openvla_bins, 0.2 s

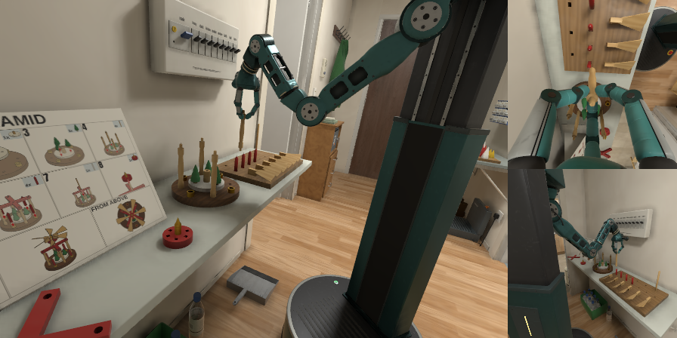R -39 -200 918, -10 94 32, 59 32 -75, 11, tips 0 -14 151, 12 7 151, -12 7 151. Base. Camera 1112, 9 -94 -32

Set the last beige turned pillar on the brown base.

122 138 94 128 120 125 0 128 128 128 128 128 128 128 128 128 128 128 128
